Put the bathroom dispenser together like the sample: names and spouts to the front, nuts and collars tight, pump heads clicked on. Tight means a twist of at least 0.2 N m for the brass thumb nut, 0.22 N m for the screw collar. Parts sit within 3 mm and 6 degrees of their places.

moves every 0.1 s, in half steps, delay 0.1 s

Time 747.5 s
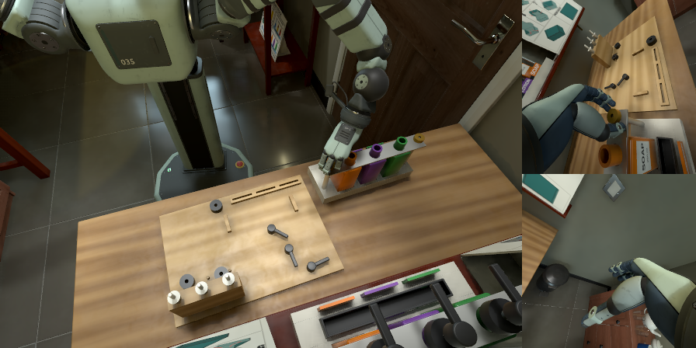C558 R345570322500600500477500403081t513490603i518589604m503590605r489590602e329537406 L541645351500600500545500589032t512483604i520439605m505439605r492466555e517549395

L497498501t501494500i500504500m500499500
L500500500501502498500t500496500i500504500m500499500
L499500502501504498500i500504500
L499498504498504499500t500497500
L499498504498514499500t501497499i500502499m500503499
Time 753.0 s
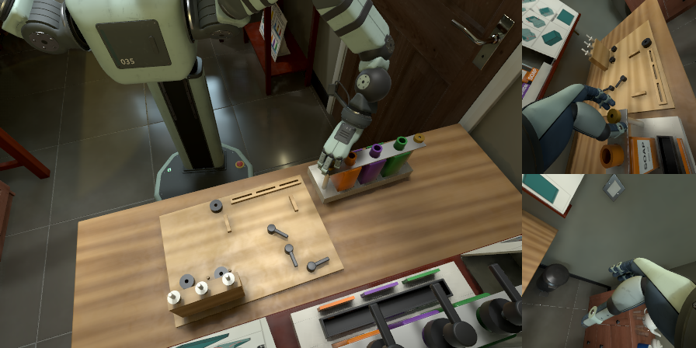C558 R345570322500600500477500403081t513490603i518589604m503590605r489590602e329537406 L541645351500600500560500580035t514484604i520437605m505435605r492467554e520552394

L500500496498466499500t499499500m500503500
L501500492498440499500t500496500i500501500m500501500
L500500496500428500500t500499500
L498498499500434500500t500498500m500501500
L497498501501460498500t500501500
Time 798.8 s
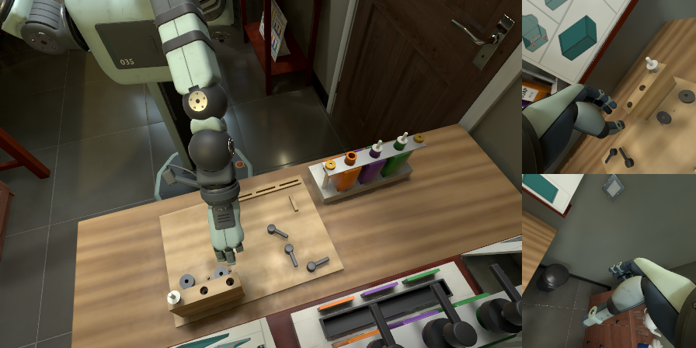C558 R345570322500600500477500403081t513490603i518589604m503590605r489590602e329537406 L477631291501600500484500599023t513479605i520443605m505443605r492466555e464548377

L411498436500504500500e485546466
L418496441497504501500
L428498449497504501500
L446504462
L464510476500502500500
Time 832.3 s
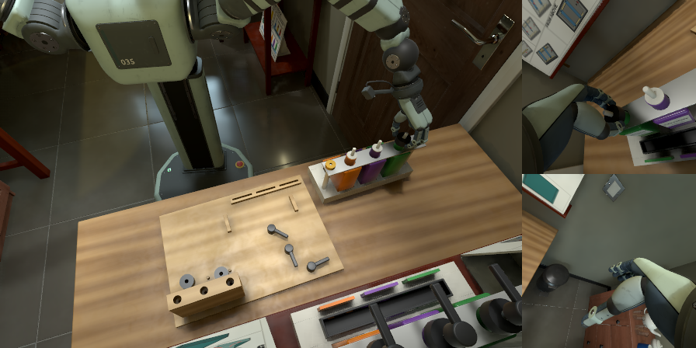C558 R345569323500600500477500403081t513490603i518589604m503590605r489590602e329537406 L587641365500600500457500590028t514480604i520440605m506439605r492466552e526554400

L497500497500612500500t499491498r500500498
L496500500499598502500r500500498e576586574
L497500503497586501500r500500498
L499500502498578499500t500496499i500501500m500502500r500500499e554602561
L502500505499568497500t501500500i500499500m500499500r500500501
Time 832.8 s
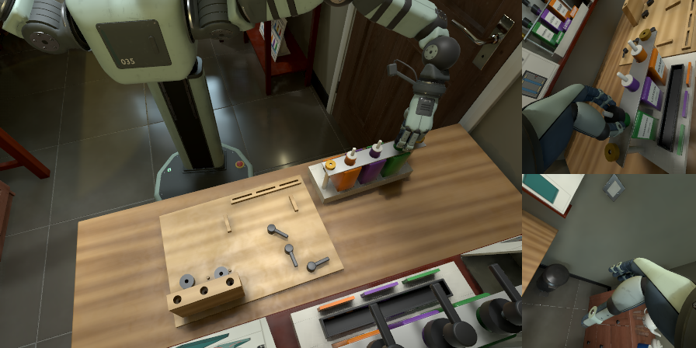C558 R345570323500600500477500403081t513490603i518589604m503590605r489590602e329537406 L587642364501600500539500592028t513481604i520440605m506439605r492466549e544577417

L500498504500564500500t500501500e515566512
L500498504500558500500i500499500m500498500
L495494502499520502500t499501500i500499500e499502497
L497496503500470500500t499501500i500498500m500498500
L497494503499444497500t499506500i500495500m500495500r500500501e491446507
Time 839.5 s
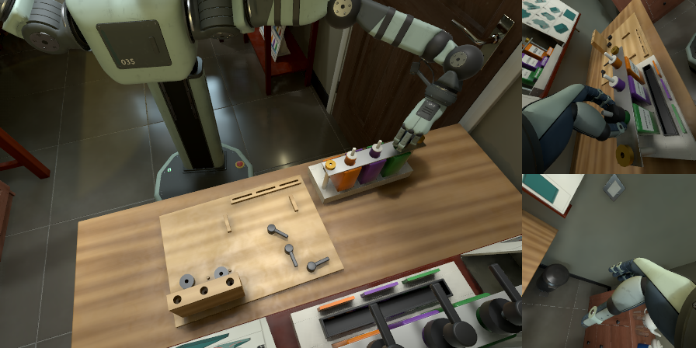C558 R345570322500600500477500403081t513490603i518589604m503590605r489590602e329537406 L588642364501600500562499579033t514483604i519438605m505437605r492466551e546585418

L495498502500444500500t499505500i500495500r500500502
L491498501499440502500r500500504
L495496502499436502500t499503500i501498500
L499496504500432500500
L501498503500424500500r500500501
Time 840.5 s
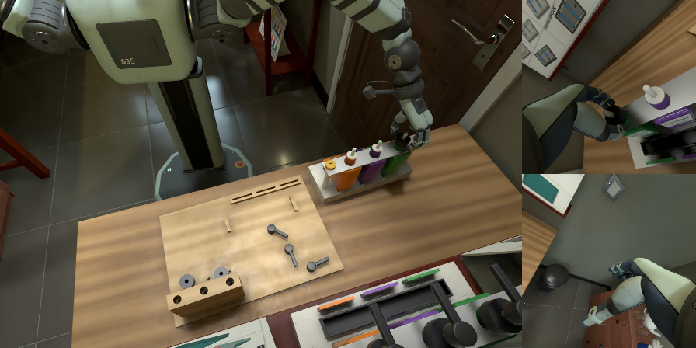C558 R345570323500600500477500403081t513490603i518589604m503590605r489590602e329537406 L587642365500600500426500567031t513482604i520438605m505438605r492466555e518551393

L497500501501406498500t500496499i500502500m500502499r500500499
L497500501501448498500t501492498i499503499m500503498r500500497
Lm500504499
Lt501494499
Li500503500m500504500r500500498
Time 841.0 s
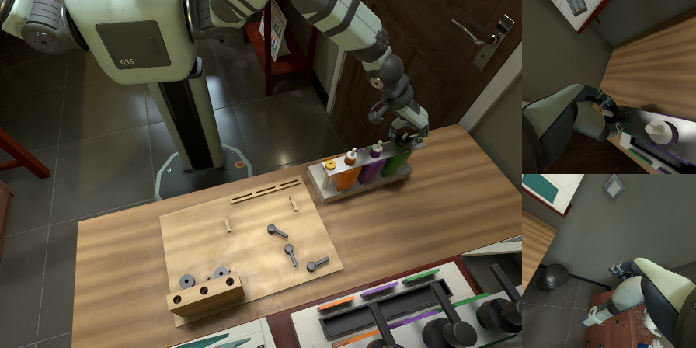C558 R345570323500600500477500403081t513490603i518589604m503590605r489590602e329537406 L587642365501600500405501530029t512481604i520439605m505439605r492466553e509551386

Lr500500498
L498500499499522502500r500500498
L500502500501564503500
L501502503499600502500t501493499r500500498
L501500503499614502500t500492499i499503500m500504499
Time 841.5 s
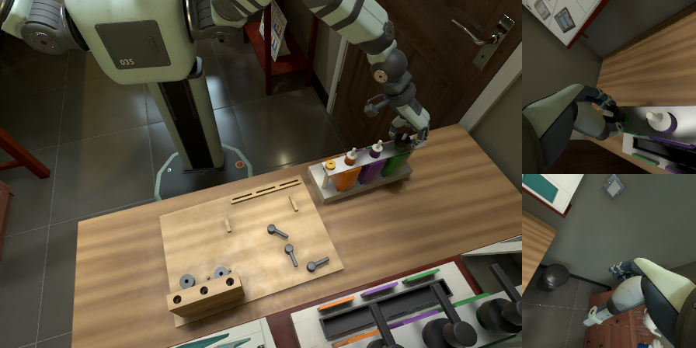C558 R345570322500600500477500403081t513490603i518589604m503590605r489590602e329537406 L587642364500600501424500565029t513481604i520440605m505440605r492466550e517551392

L501500503499616502500t500491498i499504499r500499498
L500500500497616501500
L499500502497610501500t499489498i499506499m500506499r500499499
L497500501500598500500r500499499e576586570
L497500501500584500500i500505499e563592571
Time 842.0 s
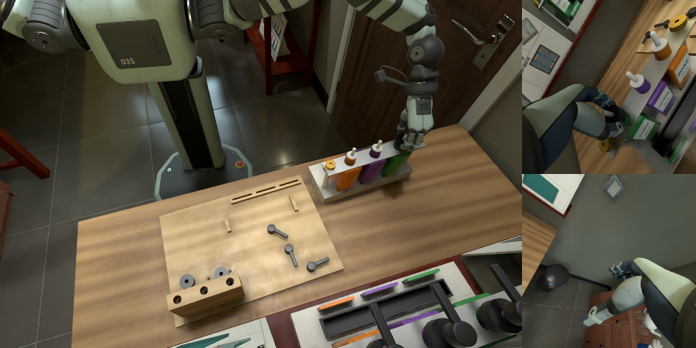C558 R345570323500600500477500403081t513490603i518589604m503590605r489590602e329537406 L587642364500600500511500599028t513481604i520441605m505440605r492465548e538567410

L497500501500576500500t500494499i500502499m500502499e552600561
L501500503500568500500t500499500i500499500m500499500r500501501e534592539
L503500503500562500500t500500499
L499498504499558502500t499501500i500499500m500499500e507542492
L497496503500524500500i500499500m500498500
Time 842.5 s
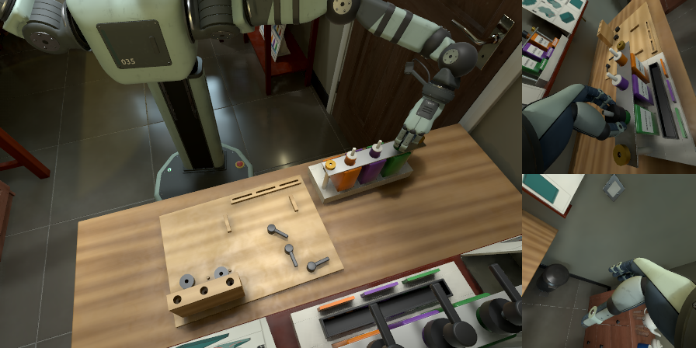C558 R345570322500600500477500403081t513490603i518589604m503590605r489590602e329537406 L588643365501600500566499575031t514483604i520439605m504439605r492466548e546586418

L496496500498480499500t499501500i500499500m500498500e499496504
L497496501499452497500t500505500i500495500m500495500
L494498504500446500500t500506500i500494500m500494500r500500503e492466488
L492496499499444502500r500501505
L492498499499440504500t499502500m501498500e463414456
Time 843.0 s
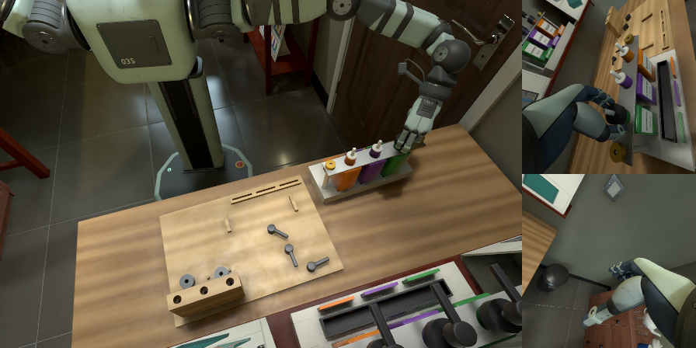C558 R345570323500600500477500403081t513490603i518589604m503590605r489590602e329537406 L587643364501600500538499593042t513488604i520433605m505433605r492466551e544579415

L497496501497436501500t499501500r500500504e455412450
L500496506500432500500
L500498504501416498500
L499498504501396498500t500498500i500502500m500502500r500500501
L497498503501388498500t500494500i500505500m500505500
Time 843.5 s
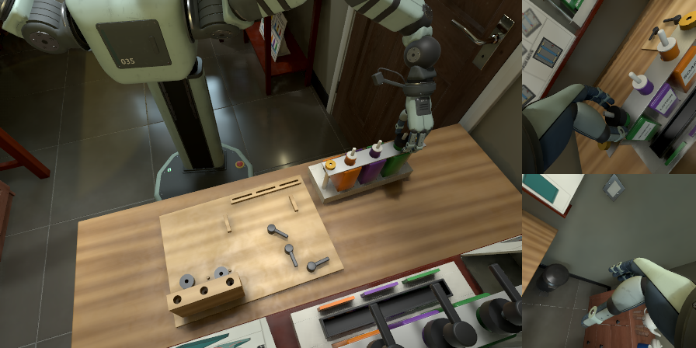C558 R345570323500600500477500403081t513490603i518589604m503590605r489590602e329537406 L588642364500600500467500594043t513489604i520433605m505433605r492466555e529557401

L495498502501386498500t500491500i500508500m500508500
L496500500501384498500t500490500i500510500m500510500
L496500500501400498500t500497500i500502500m500502500
L498500499500478500500t501493499i500502500m500503499r500500498
L499502502501560503500t502489497i499502499m499504498
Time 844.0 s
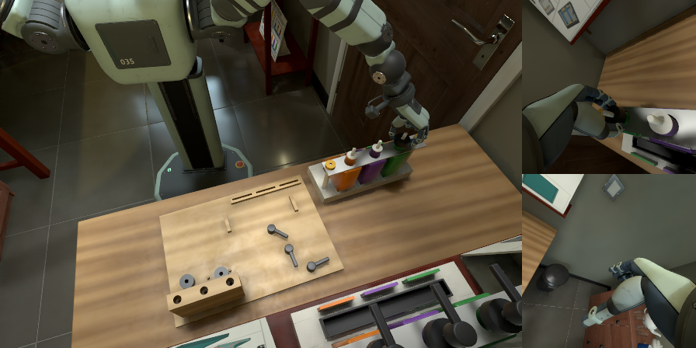C558 R345570322500600500477500403081t513490603i518589604m503590605r489590602e329537406 L587642364501600500410501544029t512481605i520440605m506439605r492466555e512550388

L502502505499604502500t502490498i499504499r500500497
L502502505499616502500t500490498i499506499m500507498
L500500500498618499500t499490498r500500498
L499500497498616499500t498490498r500500498
L498500499500602500500r500500498
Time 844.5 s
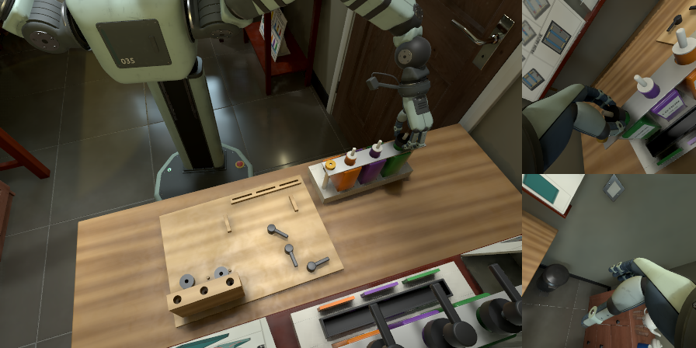C558 R345570323500600500477500403081t513490603i518589604m503590605r489590602e329537406 L587642364501600500487500599027t514481604i520441605m505440605r492466551e533561405

L497500503500588500500e572590570
L497500501500580500500t498492498i500503499m500504499r500500499e559598570
L499500502500572500500t500497500i500501500m500501500e544600553
L503498503500564500500t501500500i500499500m500499500r500500501e526582527
L501498503500562500500i500499500m500499500
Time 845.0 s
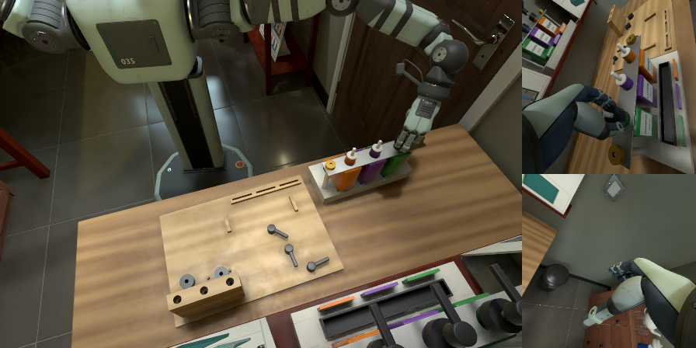C558 R345570323500600500477500403081t513490603i518589604m503590605r489590602e329537406 L587642364501600500549499587029t514482605i520441605m505440605r492466550e545580417

L497498503499544502500t499500500i500499500m500499500e503524493
L497498503498498499500t499501500i500499500m500498500
L497496503499458497500t498503500i500497500m500496500
L496496505498440499500t498507499i500493500m500493500r500500501e490448498
L495496502499432502500t498506500m500495500r500500503
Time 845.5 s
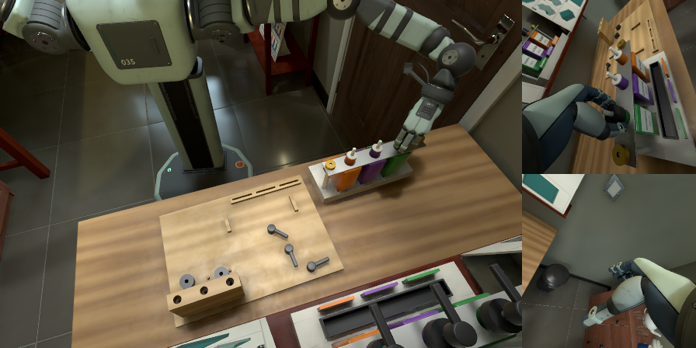C558 R345570323500600500477500403081t513490603i518589604m503590605r489590602e329537406 L588642364502600500547500588037t514486605i520437605m505436605r492466551e545579418

L494498500499424504500t499503500r500500503
L497496501500416500500t499501500m500499500r500500503
L500496504501404498500
L500498504501392498500t499497500i500501500m500501500
L499500504501386498500t499494500i500505500m500505500r500500501
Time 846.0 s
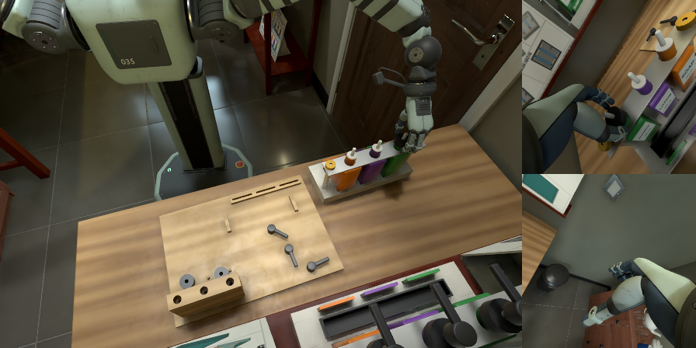C558 R345570322500600500477500403081t513490603i518589604m503590605r489590602e329537406 L588642364500600500469500595043t513489604i520433605m505433605r492466555e530555406

L497500503501386498500t500491500i500508500m500508500
L496500500501386498500t500490500i500510500m500510500
L496500500501390498500t500497500i500501500m500501500
L496500499501426498500t501493498i500502499m500502499r500500498
Lt502489497i499503499m500503498
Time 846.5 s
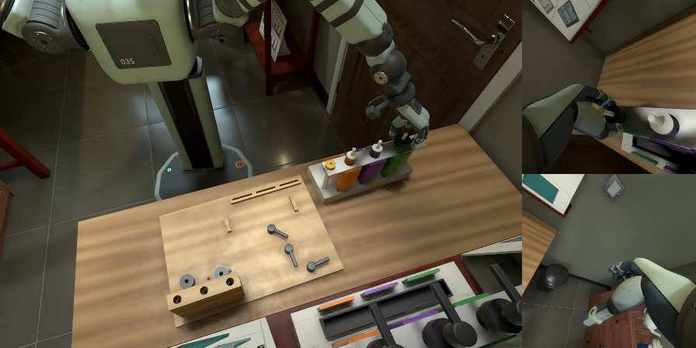C558 R345570322500600500477500403081t513490603i518589604m503590605r489590602e329537406 L587642364501600500406501533030t512482605i520439605m505439605r492466555e513548391

L499502502500494500500i499505499m500505498r500500497
Lt503490498i499506499m500506498
Lm500506499r500500498
Lr500500498
L498500499500506500500r500500498
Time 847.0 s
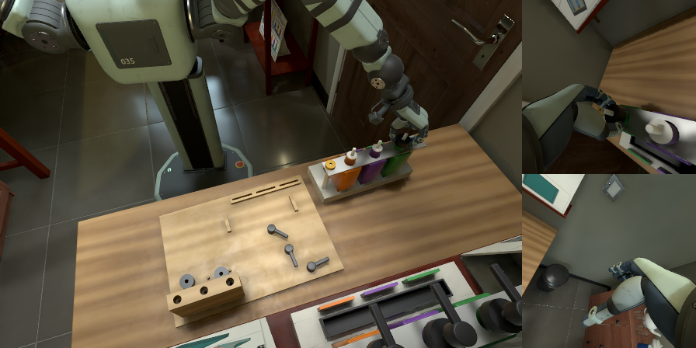C558 R345570323500600500477500403081t513490603i518589604m503590605r489590602e329537406 L587642365501600500405501530028t512480604i520439605m505440605r492466552e512548391

L499500502499542502500
L499500504499584502500r500500498
L500500504499610502500
L501500503499616502500
L499500502500616500500t500490498m500504499r500499498
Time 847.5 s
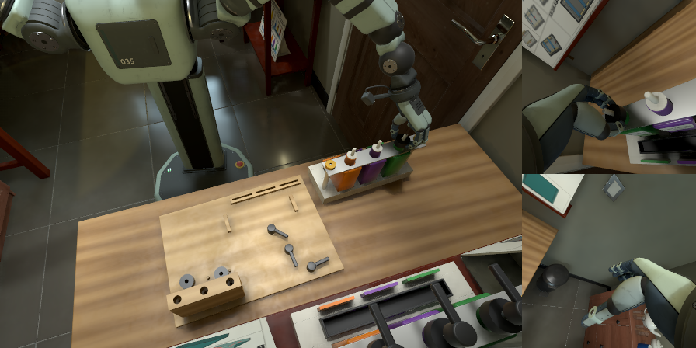C558 R345570323500600500477500403081t513490603i518589604m503590605r489590602e329537406 L587642365500600500447500585028t515481604i520439605m505441605r492466549e525552403

L498500499498614499500
L498500499497604501500
L496500500499592502500
L495500502500582500500t499493498i500504499m500503499r500499500
L497500503501574498500t500498500i500501500m500501500r500499500e541598539
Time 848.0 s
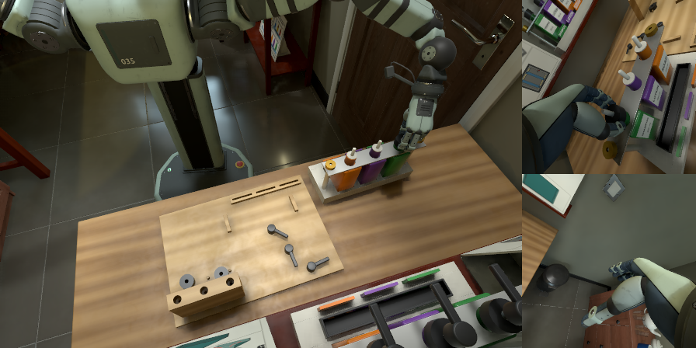C558 R345570323500600500477500403081t513490603i518589604m503590605r489590602e329537406 L587643364500600500534500594028t513481604i520440605m505441605r492465547e543575416

L499498502501566498500t501500500i500499500m500499500r500501500
L497496501500562500500i500499500r500501500e510554497
L497496503499536502500t500500499i500498500m500498500
L495496502499492502500t500501500m500498500e501500503
L497498501500458500500t500503500i500497500m500496500e497488503
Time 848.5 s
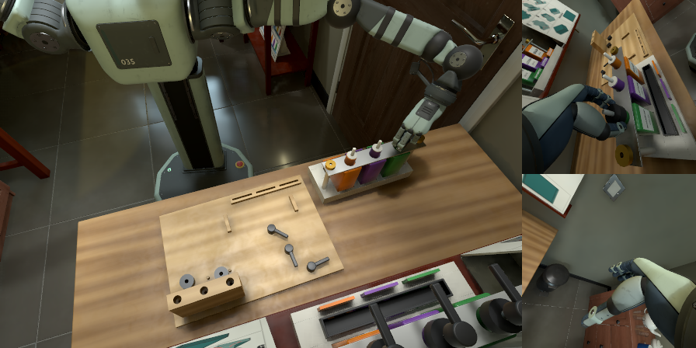C558 R345570322500600500477500403081t513490603i518589604m503590605r489590602e329537406 L588643365501600500564499576032t515483604i520438605m505439605r492466548e546586418

L496498500500446500500t499506500i500494500m500494500r500500503
L492498499499442502500i500495500r500501505
L492496499497438501500t499504500i500498500
L497496503498434499500t499502500r500500505
L500494504500428500500
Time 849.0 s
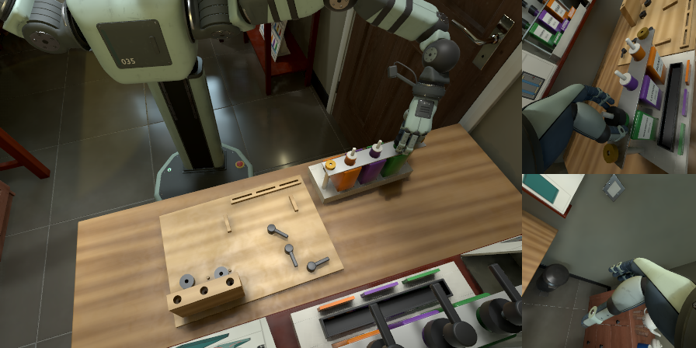C558 R345570322500600500477500403081t513490603i518589604m503590605r489590602e329537406 L587643364500600500517500599043t514489604i520433605m505433605r492466553e540569410

L500496504500412500500
L500498504501396498500t499498500i500501500m500501500r500500501
L499500504501388498500t499494500i500505500m500505500
L495500502501386498500t500491500i500508500m500508500
L495500502503386499500t500490500i500510500m500510500
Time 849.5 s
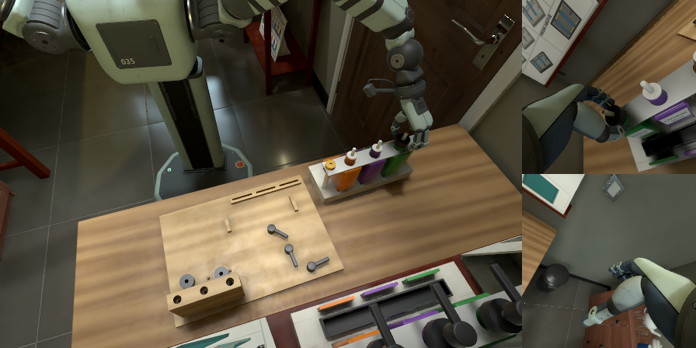C558 R345570323500600500477500403081t513490603i518589604m503590605r489590602e329537406 L588642365500600499440500580037t512486604i520436605m505436605r492466555e525554398

L496500500501400498500t500497500i500501500m500501500
L497500501500476500500t501494499i500502499m500502499r500500498
L499502502502560501500t502490498i499503499m500503498
L502502505499606502500m500505498r500500497
L503500503499616502500t500490498i499506499m500506498
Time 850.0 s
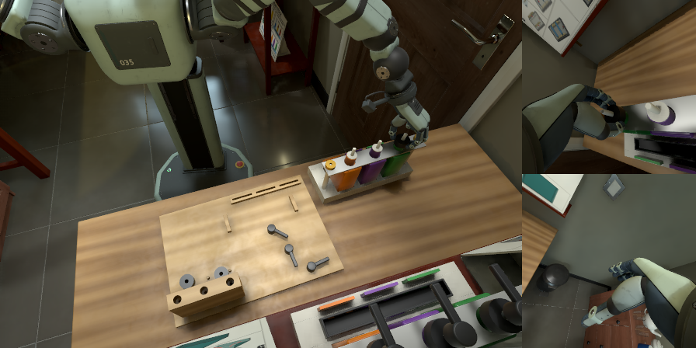C558 R345570322500600500477500403081t513490603i518589604m503590605r489590602e329537406 L587642365500600501424500565028t514480604i520440605m505439605r492466553e516551391

L500500500499618502500m500506499r500500498
L499500497498614499500r500500498
L496500499498604499500t499490498m500505499r500500498e582584572
L497500503500592500500e570592574
L497500503500584500500t499493499i500503500m500503500r500500499e558604565
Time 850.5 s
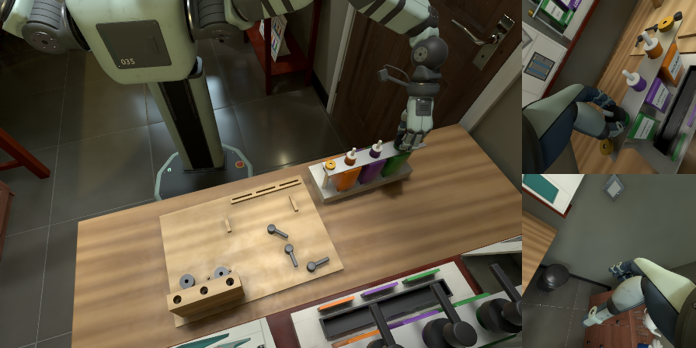C558 R345570322500600500477500403081t513490603i518589604m503590605r489590602e329537406 L587643364501600500520500598028t514481604i520441605m505440605r492466550e540570412

L501500503500574500500t500498500i500501500m500501500r500500501e542600548
L503498503500564500500t501500500i500499500m500499500
L499498504500562500500i500499500e510550497
L496498505500536500500t499501500i500499500m500498500
L495496502499492502500i500499500e501500503
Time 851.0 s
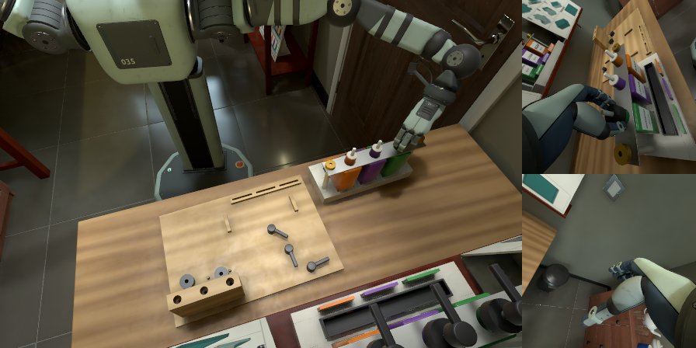C558 R345570322500600500477500403081t513490603i518589604m503590605r489590602e329537406 L588643364501600500568499573031t515482605i520439605m505439605r492466551e546586418

L499498504500458500500t499504500i500496500m500496500e500490506
L497498503498448499500t499506500i500494500m500495500r500500502
L492498499499446502500r500500503
L492496499499440502500r500500503
L497496503500434500500t499502500m501499500r500500502
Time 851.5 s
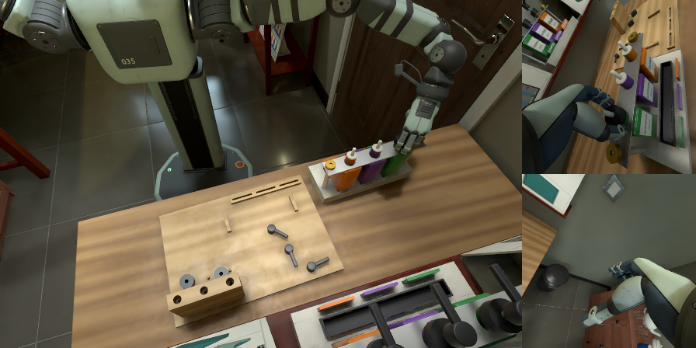C558 R345570323500600500477500403081t513490603i518589604m503590605r489590602e329537406 L587643364500600500530500595042t513488605i520433605m505433605r492466554e543575414

L500494504498432499500r500500502
L501496503498418499500
L500500504501400498500t500498500i500501500m500501500
L499500504503388499500t500495500i500504500m500505500
L495500502503386499500t500491500i500508500m500508500e411452425
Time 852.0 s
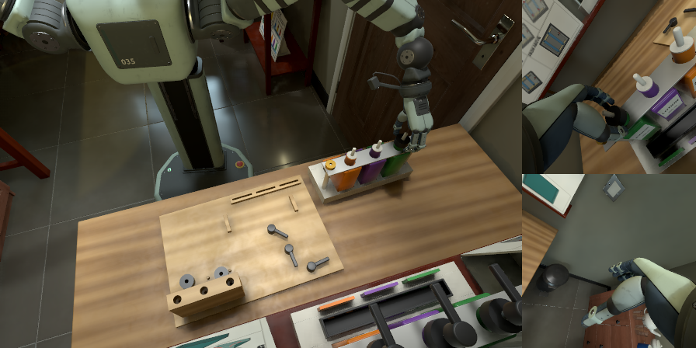C558 R345570323500600500477500403081t513490603i518589604m503590605r489590602e329537406 L588643365500600500452500588040t513487605i520434605m506434605r492466556e526554399

L495498502501386498500t500490500i500510500m500507500
L496500500501388498500t500496500i500505500m500505500
L497500501501422498500t500500499i499500500m500501500
L497500501501466498500t501496499i499501500m499503499r500500499
Lt502491498i499503499m499505498r500500498
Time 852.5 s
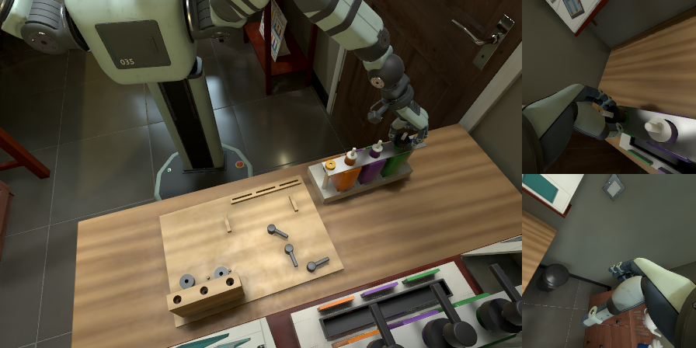C558 R345570322500600500477500403081t513490603i518589604m503590605r489590602e329537406 L587642364501600500405501531030t512482604i520440605m506439606r492466556e510551387

Lt502488498i500505499m499507498r500500497
L499500504t501489498
Li500505499r500500498
L499500502499516502500m500507498r500500498
L499500502499560502500r500500498
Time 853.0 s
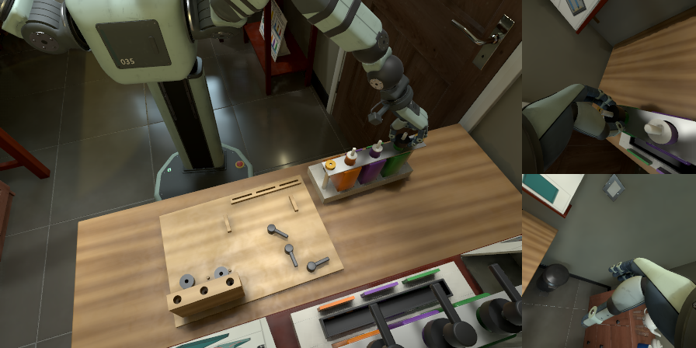C558 R345570322500600500477500403081t513490603i518589604m503590605r489590602e329537406 L587643364501600500405501531028t513480604i520441605m505439605r492466552e510551386

L500500504499598502500r500500498
L500500504500612500500
L501500503500616500500t499489498m500506498r500500498
L500500500499618502500
L498498499497612501500
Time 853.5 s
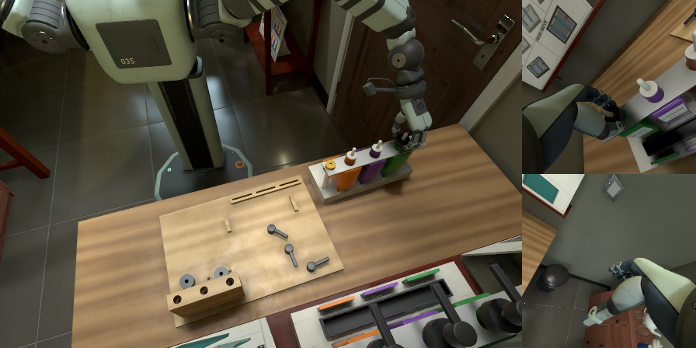C558 R345570323500600500477500403081t513490603i518589604m503590605r489590602e329537406 L587643365500600501473500596027t514481605i520441605m505440605r492466549e530558402

L497500501497598501500t498489497r500499499
L497500501500586500500e565592570
L499500504500578500500t499494499i500503500m500503500
L501498503498570499500t501499500i500499500m500501500r500501500e536592546
L502498505499564497500t501500500m500499500r500501501
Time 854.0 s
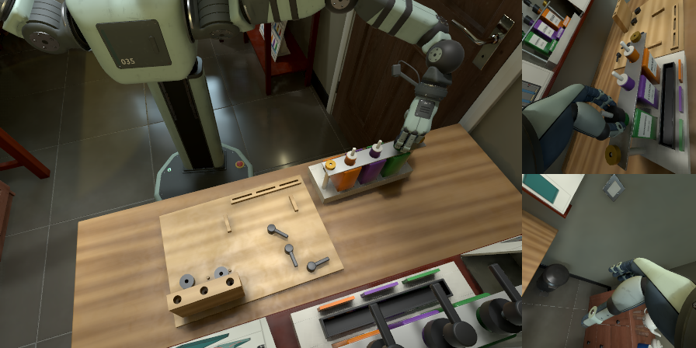C558 R345570323500600500477500403081t513490603i518589604m503590605r489590602e329537406 L587643365501600500543500590028t513481604i520441605m505440605r492465548e544577416

L497496501500560500500i500499500m500499500e507540494
L497498503499528502500t499501500i500499500m500498500
L496496500499484502500t499501500i500499500e500496504
L499498504501454498500t499505500i500495500m500495500e500486504
L495498502500446500500t499507500i500493500m500494500r500500503
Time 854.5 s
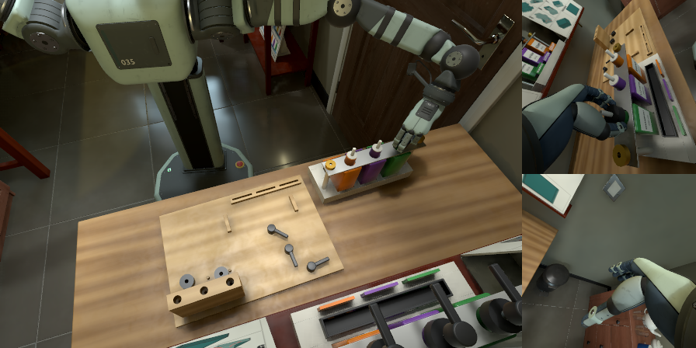C558 R345570322500600500477500403081t513490603i518589604m503590605r489590602e329537406 L588643364501600500560499580032t514483605i520439605m505438605r492466549e546586418

L491498501499444502500t499505500r500500504
L494494500497440501500t499503500i500497500r500500505
L497494501498436499500t499501500
L500496504500434500500r500500502
L500498504500418500500r500500501
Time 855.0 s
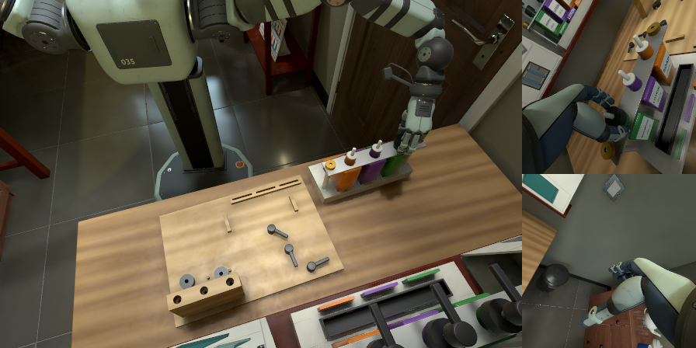C558 R345570322500600500477500403081t513490603i518589604m503590605r489590602e329537406 L587643364500600500504500600044t513489605i520432605m505432605r492466554e537566407

L500500504501398498500t500498500i500501500m500502500r500500501
L497498503501388498500t500494500i500505500m500505500
L495498502501386498500t500491500i500508500m500508500
L496500500501386498500t500490500i500511500m500507500
L497500501501394498500t500496500i500505500m500505500
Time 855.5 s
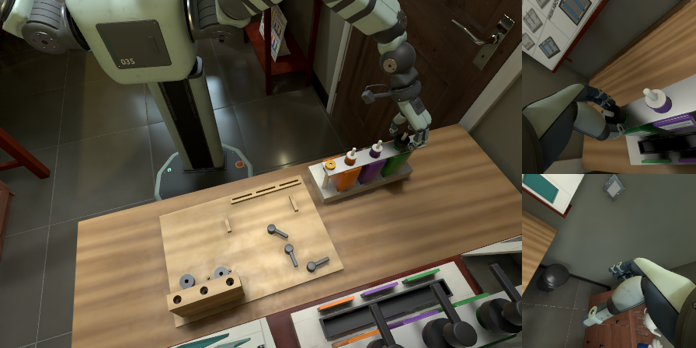C558 R345570322500600500477500403081t513490603i518589604m503590605r489590602e329537406 L587643365500600500420500559030t513482605i520439606m505439606r492466555e516551391

L497500501500468500500t500500499i500501500m500501500
L499502502502554501500t501496499i499501499m500504499
L502502505501604503500t501491498i499504499m500505498r500500498
L502500505499616502500t500489498i499505499m500506498
L499500502497618501500r500500497
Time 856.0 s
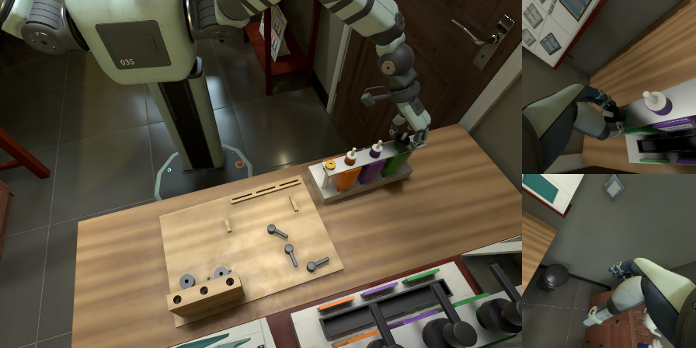C558 R345569323500600500477500403081t513490603i518589604m503590605r489590602e329537406 L587643365500600500447500585028t514481604i520440605m505440605r492466554e524554397

L498500499498616499500t499489498i499506499m500506498
L496500499500604500500r500500498
L497500501500590500500r500500498e568588569
L497500501500580500500t499491498i500504499m500505499e559596570
L499498502498572499500t500497500i500501500m500502500r499500500e545598556
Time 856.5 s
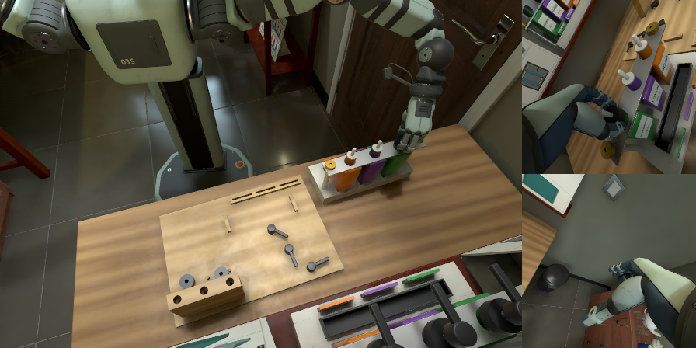C558 R345570322500600500477500403081t513490603i518589604m503590605r489590602e329537406 L587643364500600500524500597028t514481604i520441605m505440605r492466551e540569411

L502498505498564499500t501500500i500499500m500499500r500500501e528580534
L502498505500562500500t500501500i500499500
L497496503499550502500i500499500m500498500e503528493
L495496502500506500500i500499500
L496496500499464497500t499502500i500497500m500497500e496466509
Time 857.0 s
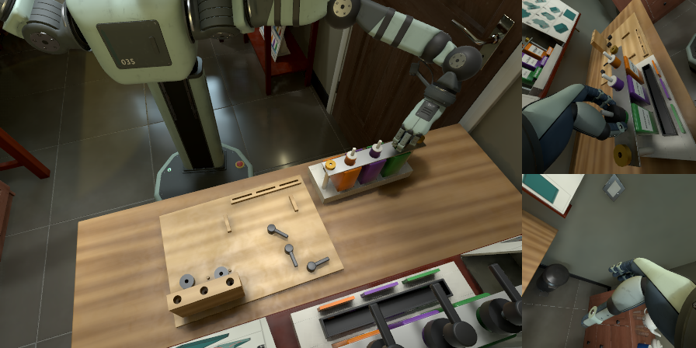C558 R345570322500600500477500403081t513490603i518589604m503590605r489590602e329537406 L588643364500600500568500573032t515483605i520439605m505439605r492466552e546587418

L496498505498442499500t499506500i500493500m500494500r500500501
L495498502499434502500t499506500r500500502e478432479
L496496500499426502500t499504500i500496500r500500503
L497496501500418500500
L499496502498406499500
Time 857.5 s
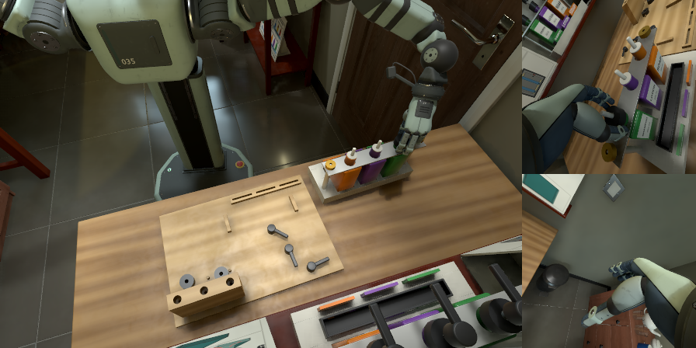C558 R345570322500600500477500403081t513490603i518589604m503590605r489590602e329537406 L587643364500600500511500599044t513489605i520432605m505433605r492466554e539566412

L499498504499394497500t499498500i500501500m500501500r500500501
L498500506501386498500t499494500i500504500m500504500
L498500506503386499500t500491500i500508500m500508500
L497500501501386498500t500495500i500510500m500510500
L496500499501386498500t500495500i500505500m500505500
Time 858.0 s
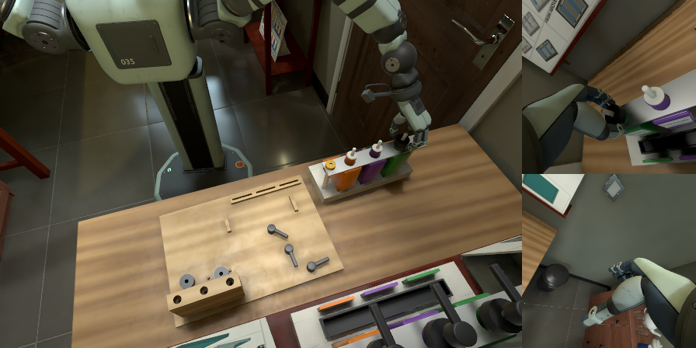C558 R345570323500600500477500403081t513490603i518589604m503590605r489590602e330537406 L587643365500600500429500570032t513483605i520438605m505438605r492466555e523551401

L496500500501418498500t500499500i500501500m500501500
L497500501500462500500t502494499i499501499m500501499
Lt503490498i499504499m500504498r500500498
L499500502t503488497i499506499m500506498
Lr500500497
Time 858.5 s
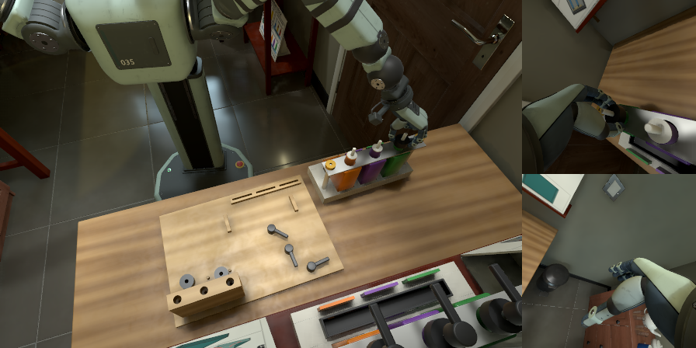C558 R345570323500600500477500403081t513490603i518589604m503590605r489590602e329537406 L587643365500600500405500530028t512481604i520440605m505440605r492466554e513549391

L498498499500502500500i499507499m500507499
L498498499500534500500r500500498
L497500501500578500500t502489498r500500498
L499500502499606502500
L499500502499614502500m500506498r500500498
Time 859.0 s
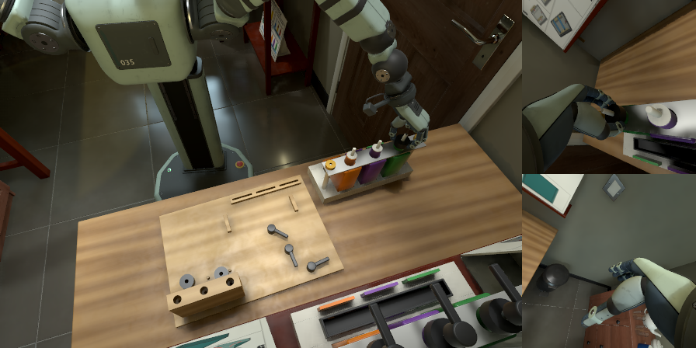C558 R345570322500600500477500403081t513490603i518589604m503590605r489590602e329537406 L587643365501600500421500561028t513481604i519440606m505441606r492466551e517549396

L499500502499616502500
L498498499500616500500t499488498m500505498r500500498
L496498500498608499500
L496498500497594501500
L496500500499584502500t500490498i500505499m500504499r500499499
